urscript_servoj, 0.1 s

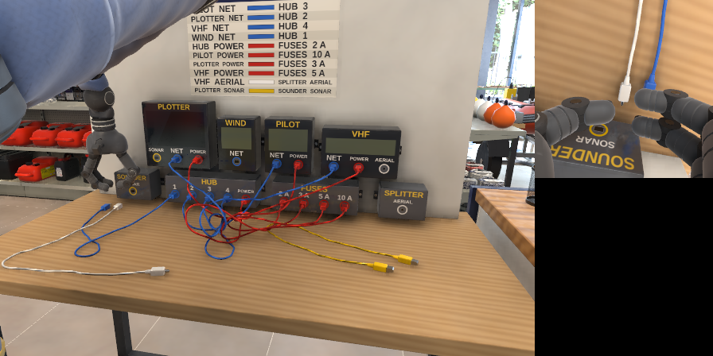R joints 108 -1 -116 81 -64 16 70, 822 185 69, 9 2 -100, -23 97 0, 17, tips 0 -20 159, 15 19 160, -15 19 160. Torso joints 652. Base. Camera -103 -538 413, 93 26 -28, 27 -96 0
servoj([1.8778, -0.0157, -2.0316, 1.4188, -1.1192, 0.2756, 1.2180])
rq_move(227)
set_thumb([0.000, -0.020, 0.159])
set_index([0.015, 0.019, 0.160])
set_middle([-0.015, 0.019, 0.160])
set_torso([0.652])
set_base([0.000, 0.000, 0.0000])

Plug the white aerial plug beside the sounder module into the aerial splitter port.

servoj([1.8666, -0.0089, -2.0274, 1.4122, -1.1159, 0.2833, 1.2217])
rq_move(225)
set_thumb([0.000, -0.022, 0.159])
set_index([0.015, 0.020, 0.160])
set_middle([-0.015, 0.021, 0.160])
set_base([0.000, 0.000, 0.0002])
